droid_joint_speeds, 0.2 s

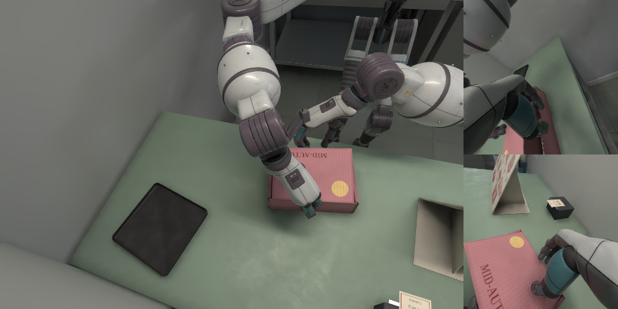R joints 120 36 -90 65 108 -73 -15, 873 -193 981, -34 -5 -94, 65 71 -27, 54, tips 21 22 153, 30 96 154, 6 96 155. L joints 92 14 -58 100 55 -79 -1, 710 -181 979, 16 5 -99, -35 93 -1, 30, tips 21 -33 153, 29 -83 154, 5 -83 154. Torso joints 411. Base. Camera 1213 -168 1654, -49 -30 -82, -34 93 -14

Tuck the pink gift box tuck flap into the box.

[0.00, 0.00, 0.00, 0.01, 0.00, 0.00, 0.00, 0.55, 0.000, 0.000, 0.000, 0.000, 0.000, 0.000, 0.000, 0.000, 0.000, 0.02, -0.01, 0.01, 0.06, 0.00, -0.05, 0.06, 0.78, 0.000, -0.013, 0.000, 0.000, 0.015, 0.000, 0.004, 0.017, -0.003, 0.000, 0.000, 0.000, 0.00]
